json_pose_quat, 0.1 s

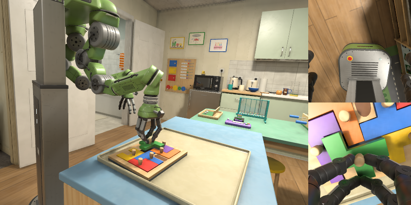R 146 -492 63, -1 0 -100, -99 12 1, 9, tips 19 -13 146, 18 13 146, -18 6 146, -18 -4 146. L 384 51 47, 0 0 -100, 0 -100 0, 126, tips 18 74 147, 18 -74 147, -18 -74 147, -18 74 147. Base. Camera -288 -1004 331, 65 74 -17, 75 -65 7
{"right": {"position": [0.146, -0.492, 0.063], "rotation": [0.001, 0.663, -0.749, -0.003], "gripper": 0.009, "thumb": [0.019, -0.013, 0.146], "index": [0.018, 0.013, 0.146], "middle": [-0.018, 0.006, 0.146], "ring": [-0.018, -0.004, 0.146]}, "left": {"position": [0.384, 0.051, 0.047], "rotation": [0.001, -1.000, 0.000, 0.001], "gripper": 0.126, "thumb": [0.018, 0.074, 0.147], "index": [0.018, -0.074, 0.147], "middle": [-0.018, -0.074, 0.147], "ring": [-0.018, 0.074, 0.147]}, "base": [0.000, 0.000, 0.000]}

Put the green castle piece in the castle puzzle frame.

{"right": {"position": [0.145, -0.492, 0.063], "gripper": 0.000, "thumb": [0.019, -0.002, 0.141], "index": [0.018, -0.004, 0.139], "middle": [-0.018, -0.008, 0.138], "ring": [-0.018, 0.010, 0.138]}, "left": {"rotation": [0.000, -1.000, 0.000, 0.000]}}
